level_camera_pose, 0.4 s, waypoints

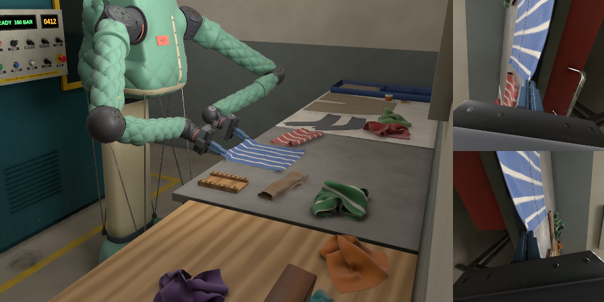R -4 570 1665, 83 39 -41, 35 -92 -17, 2. L 99 570 1868, 78 38 -50, -32 92 21, 2. Base. Camera 1393, 1 32 95, 100 -2 0
R499643666583539459535408483002 L525643717578538450468592521002 B500500500

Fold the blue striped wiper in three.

R503635664575555462549416475005 L529635714571555456453583529000
